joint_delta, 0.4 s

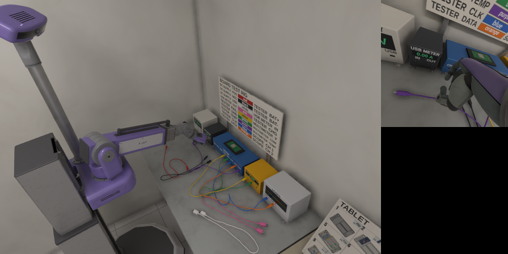R joints -12 70 48 -17 -35 54, 656 127 71, 7 27 -96, 90 -42 -5, 4, tips 17 31 104, 18 64 105, 6 37 87, -9 31 78, -18 32 70. Torso joints 697. Base. Camera 27 -969 1098, 38 73 -57, 84 -53 -12

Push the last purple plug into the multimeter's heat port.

R458472515640582273499t500499500i500501500m500500500r500500500l500500500 B500500500
